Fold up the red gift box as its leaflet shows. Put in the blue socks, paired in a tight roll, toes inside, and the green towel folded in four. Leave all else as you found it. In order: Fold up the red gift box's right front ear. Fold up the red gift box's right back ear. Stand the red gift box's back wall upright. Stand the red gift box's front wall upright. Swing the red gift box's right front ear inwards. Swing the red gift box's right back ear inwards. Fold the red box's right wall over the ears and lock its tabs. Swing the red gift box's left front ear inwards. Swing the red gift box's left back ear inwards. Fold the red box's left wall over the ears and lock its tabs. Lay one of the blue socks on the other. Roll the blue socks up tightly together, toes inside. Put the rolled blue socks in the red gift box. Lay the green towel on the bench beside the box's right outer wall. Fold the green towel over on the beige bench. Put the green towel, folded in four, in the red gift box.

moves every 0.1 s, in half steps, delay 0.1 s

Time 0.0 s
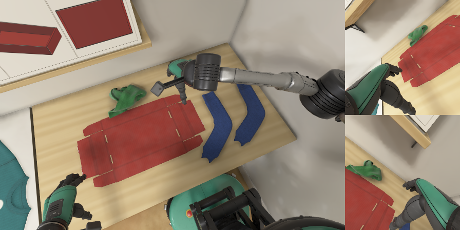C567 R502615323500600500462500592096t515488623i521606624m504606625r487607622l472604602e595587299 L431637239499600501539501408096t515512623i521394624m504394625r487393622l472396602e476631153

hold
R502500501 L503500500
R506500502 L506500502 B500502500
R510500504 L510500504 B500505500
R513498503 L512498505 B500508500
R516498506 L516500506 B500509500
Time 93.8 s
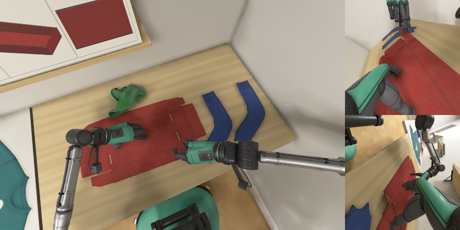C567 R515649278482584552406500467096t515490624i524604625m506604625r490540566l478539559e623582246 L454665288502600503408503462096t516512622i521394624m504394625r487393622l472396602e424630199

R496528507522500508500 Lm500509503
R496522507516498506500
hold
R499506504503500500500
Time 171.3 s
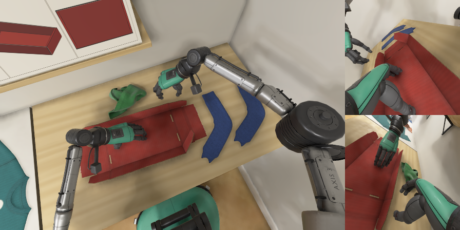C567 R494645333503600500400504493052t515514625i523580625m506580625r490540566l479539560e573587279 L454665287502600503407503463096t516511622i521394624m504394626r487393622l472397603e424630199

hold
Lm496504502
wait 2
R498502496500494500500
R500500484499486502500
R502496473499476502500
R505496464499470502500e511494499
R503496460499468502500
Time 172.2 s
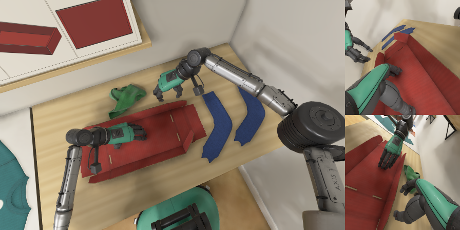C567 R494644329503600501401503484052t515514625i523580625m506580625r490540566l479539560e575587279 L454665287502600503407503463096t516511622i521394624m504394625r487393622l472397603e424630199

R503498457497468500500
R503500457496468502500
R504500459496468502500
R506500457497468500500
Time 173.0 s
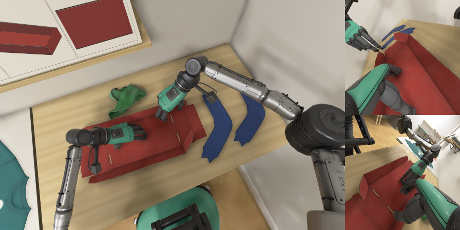C567 R497643309501600501418501442052t515514625i523580625m506580625r490540566l479539560e580588277 L454665287502600503407503463096t516511622i521394624m504394625r487393622l472397603e424630199

R508506454497470500500e508496499
R508506454497474500500
R510508453497476500500
R508508451497476500500
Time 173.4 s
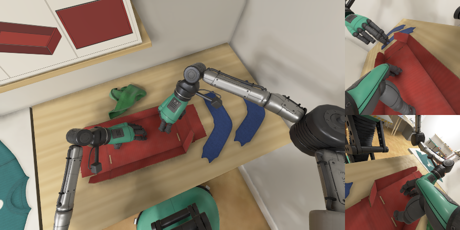C567 R499643299499600500432500427052t515514625i523580625m506580625r490540566l479539560e582588277 L454665287502600503407503463096t516511622i521394624m504394625r487393622l472397603e424630199

R509512450497474500500 Lm497504503
R509514450496474502500
R511516448496476502500
R511516448497476500500
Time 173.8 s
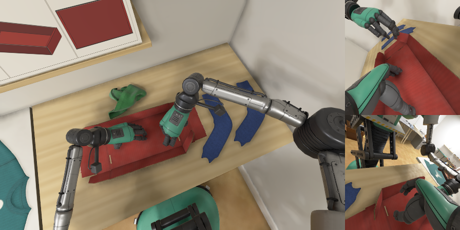C567 R501645288499600499446499416052t515514625i523580625m506580625r490540566l479539560e585589276 L454665287502600503407503463096t516511622i521394624m504394625r487393622l472397603e424630199

R512516450496476499500e507502495
R510514461496480499500e504500498
R507510474497486500500e504500498
R502508489 Lm496504502
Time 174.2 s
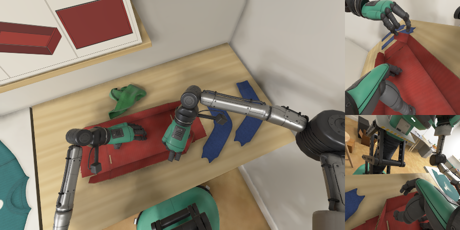C567 R504648277499600498460497408052t515514625i523580625m506580625r490540566l479539560e587590275 L454665287502600503407503463096t516511622i521394624m504393625r487393622l472397603e424629199

hold
hold
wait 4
R499500504
hold
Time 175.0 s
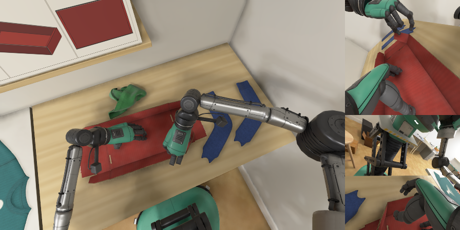C567 R504648275499600497463497407052t515514625i523580625m506580625r490540566l479539560e587590274 L454665287502600503407503463096t516511622i521394624m504394625r487393622l472397603e424630199

hold
hold
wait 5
R500508503
R504514501497500500500
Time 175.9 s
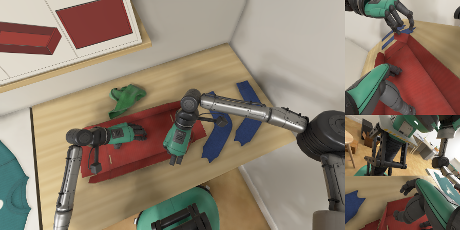C567 R504648275499600497463497407052t515514625i523580625m506580625r490540566l479539560e587590274 L454665287502600503407503463096t516511622i521394624m504394625r487393622l472397603e424630199

R508522499
R511526499496502502500
R513528501
R516526503497502500500
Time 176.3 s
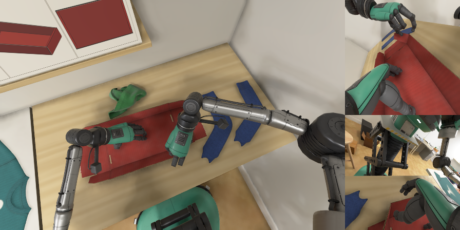C567 R506652274498600495462495408052t515514625i523580625m506580625r490540566l479539560e588592274 L454665287502600503407503463096t516511622i521394624m504394625r487393622l472397603e424630199

R515524508497502500500
R516524509496502502500
R516524512
R516524512497502500500
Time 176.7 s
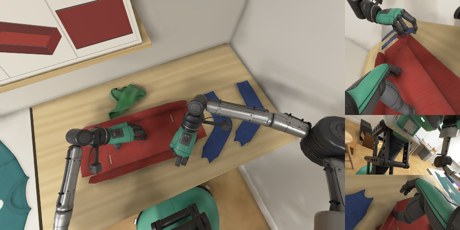C567 R510657275497600493461493408051t515514624i523580625m506580625r490540566l479539560e591593272 L454665287502600503407503463096t516511622i521394624m504394625r487393622l472397603e424630199

R512520513497502500500t500499500
R508514512497502500500
R502508513499502502500
R499504513500506500500
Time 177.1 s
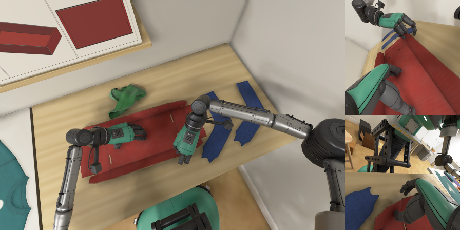C567 R512660277496600492460491409052t515513624i523580625m506580625r490540566l479539560e592594271 L454665287502600503407503463096t516511622i521394624m504394625r487393622l472397603e424630199

R501500514498514499500
R502498513498520499500
R502494510500526500500
R502492510500528500500e529484488
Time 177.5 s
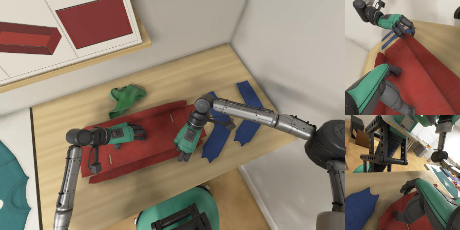C567 R513659278496600492451491413053t515513624i523580625m506581625r490540566l479539560e594594270 L454665287502600503407503463096t516511622i521394624m504394625r487393622l472397603e424630199

R501492511500530500500t500501500
R499492513500530500500m500498500
R498494514500528500500m500497500
R497496516500526500500t501500500
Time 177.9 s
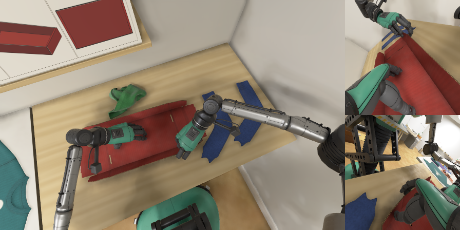C567 R513657279494600494434492425053t514513624i523580625m507583626r490540566l479539560e599592268 L454665287502600503407503463096t516511622i521394624m504394625r487393622l472397603e424630199

R495498517500524500500t501500500m499496499
R494498519500522500500m498495499
R493500520500516500500
R494502522500512500500m498495500
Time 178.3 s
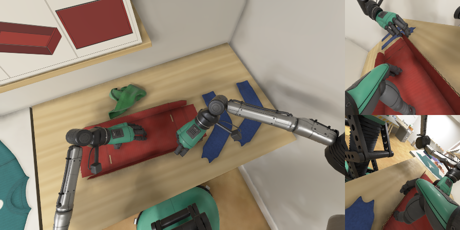C567 R512656281493600495424491436053t515513624i523580625m507582625r490540566l479539560e602591266 L454665287502600503407503463096t516511622i521394624m504394625r487393622l472397603e424630199

R495504524500508500500m498495500
R493504526
R492504525m498495499
R490504526m497494499
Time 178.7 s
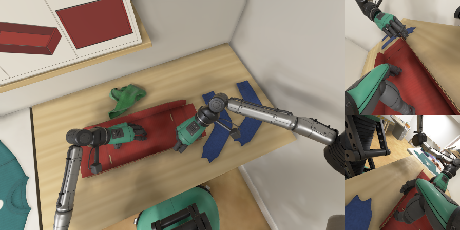C567 R511656284493600495421491439053t515513624i523580625m507582625r490540566l479539560e602591266 L454665287502600503407503463096t515511622i521394624m503394625r487393622l472397603e424630199

R490506526 Lm498504502
R493508526
R495510524m498495500 Lm499504502
R493510523
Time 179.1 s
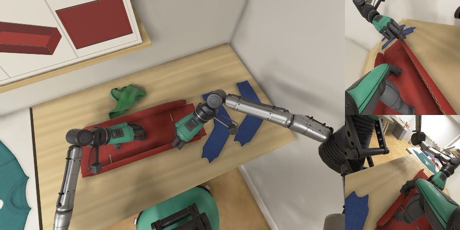C567 R510656288493600495421491439052t515513624i523580625m506581625r490540566l479539560e600592268 L454665287502600503407503462096t515511622i521394624m503393625r487393622l472397603e424630199

R493510523503502497500
R494512522
R493512520504502495500 Lm499504502
R493512520502502494500 Lm500504502
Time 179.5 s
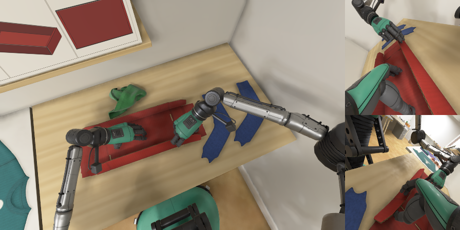C567 R509657290493600495421492439052t515513624i523580625m506581625r490540566l479539560e598592269 L454665287502600503407503462096t515511622i521394624m503393625r487393622l472397603e424630199

R494512519504502493500
R495512517
R495512514504500495500 Lm500504503
R495510514505500494500
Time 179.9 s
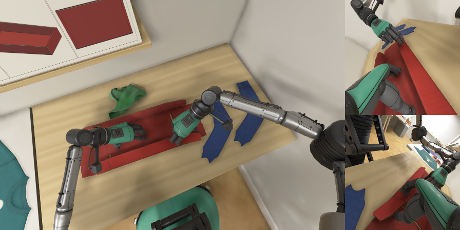C567 R509658292496600497421495439052t515513624i523580625m506580625r490540566l479539560e596592270 L454665288502600503408503462096t516511622i521394624m504393625r487393622l472397603e424630199

hold
Lt503498500
hold
Lm500505502
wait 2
Lm500505501
hold
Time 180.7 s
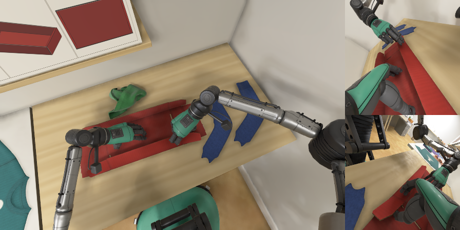C567 R508658292498600499421498438052t515513624i523580625m507580625r490540566l479539560e595592270 L454665288502600503408503462096t516510622i521394624m504393626r487393622l472397603e424630199

Rm497496500
Lm500506502
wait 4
Lm500507503
hold
hold
hold
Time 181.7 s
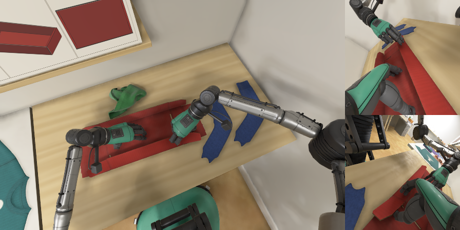C567 R508658292498600499422498438052t515513624i523580625m506580625r490540566l479539560e595592270 L454665288502600503408503462096t516510622i521394624m504393625r487393622l472397603e424630199

hold
hold
Lm500508503
hold
Lm500508502
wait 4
Lm500508503
hold
R498510514
R497512516503504497500 Lm501509503
R497514516504504495500
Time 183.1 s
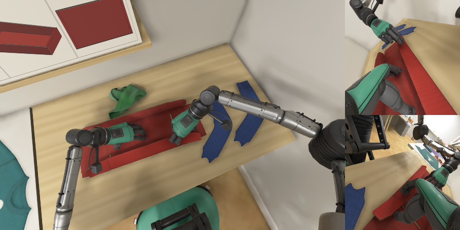C567 R508658292498600499422498438052t515513624i523580625m506581625r490540566l479539560e595592270 L454665288502600503408503462096t516511622i521394624m504393625r487393622l472397603e424630199

R495514517505502494500
R495516517505502494500m497495501
hold
Rm496495501
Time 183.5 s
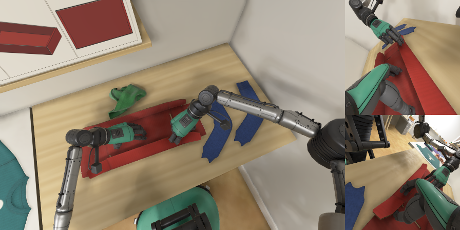C567 R508658293500600500422500438052t515513624i523580625m507581625r490540566l479539560e594592271 L454665288502600503408503461096t516511622i521394624m503393625r487393622l472397603e424630199

hold
hold
hold
R499506510e500490503 Lm502509502
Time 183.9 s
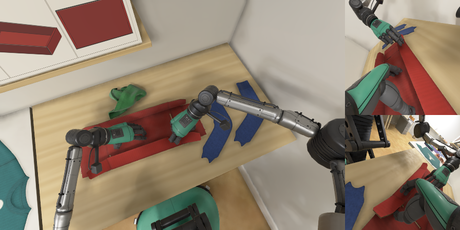C567 R508658293500600500421500438052t515513624i523580625m506580625r490540566l479539560e594592271 L454665288502600503408503461096t516511622i521394624m503393625r487393622l472397603e424630199

R502500504504504493500
R501494498m497496501
R502492494505502494500
R504490490
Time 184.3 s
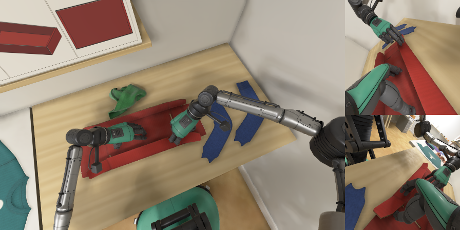C567 R508657292502600502421503439052t515513624i523580625m504580626r490540566l479539560e595590271 L454665288502600503408503461096t516511622i521394624m504393625r487393622l472397603e424630199

R506492487m499496499 Lm501510503
R508494485
R506498484m500497499
R505500483m500498499
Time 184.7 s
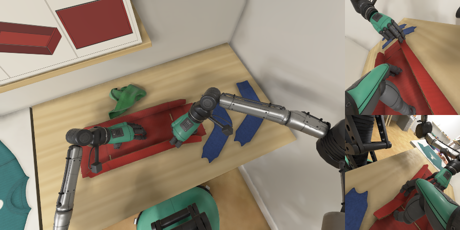C567 R510655289503600504421505439051t515513624i523580625m503579626r490540566l479539560e598589270 L454665288502600503408503461096t517511622i521394624m504393625r487393622l472397603e424630199

R507502483m501499499
R506500484m501500499 Lm500510503
R505498486m501501500
R503496487m501501500
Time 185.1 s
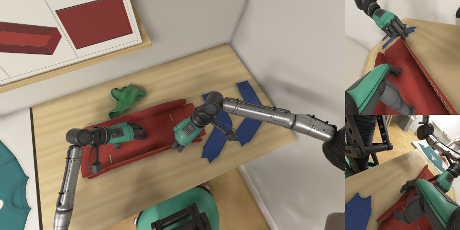C567 R511655285504600504421505439050t515513624i523580625m504578625r490540566l479539560e600588268 L454665288502600503408503461096t517511622i521394624m505393625r487393622l472397603e424630199

R505494486m502502500 Lt501497501
R505490488498502499500
R506486490497506500500m501502500
R504484493499508502500
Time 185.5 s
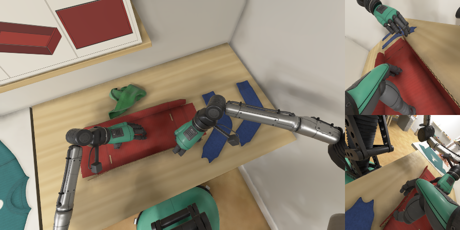C567 R513653281504600503421505440051t515513624i523580625m506579625r490540566l479539560e603588267 L454665288502600503408503461096t516511622i521394624m504394625r487393622l472397603e424630199

R504482493499508502500 Lm500509502
R505478497499506502500
R506476500497506500500
R504480501498506499500
